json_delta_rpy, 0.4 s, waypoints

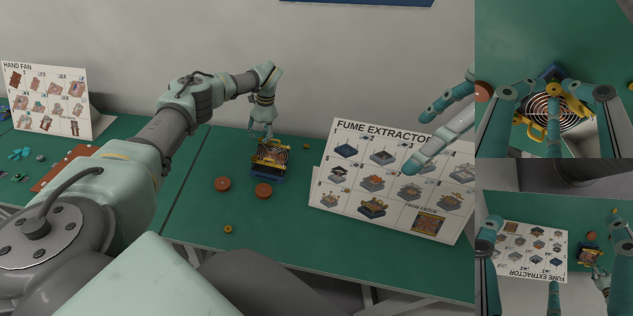R 448 -56 433, 0 0 -100, 0 100 0, 142, tips 0 -82 147, 71 41 147, -71 41 147. L 638 363 109, 0 0 -100, 100 9 0, 25, tips 0 21 146, 18 -11 147, -17 -10 146. Base. Head 38 46. Camera 91 51 644, 54 43 -72, 62 -79 0

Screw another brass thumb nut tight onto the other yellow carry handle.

{"right": {"position": {"x": 0.1, "y": -0.3, "z": -0.2}, "rotation": {"roll": 0.1, "pitch": -0.1, "yaw": 0.0}}, "left": {"position": {"x": 0.2, "y": -0.5, "z": -0.2}, "rotation": {"roll": -0.1, "pitch": -0.3, "yaw": 63.3}, "thumb": {"thumb_x": 0.0, "thumb_y": 0.2, "thumb_z": 0.1}, "index": {"index_x": -0.4, "index_y": 0.7, "index_z": -1.0}, "middle": {"middle_x": 0.3, "middle_y": -0.2, "middle_z": 0.1}}, "base": {"forward": 0.1, "left": -0.1, "turn_left": 0.0}, "head": {"pan": -0.2, "tilt": 0.0}}
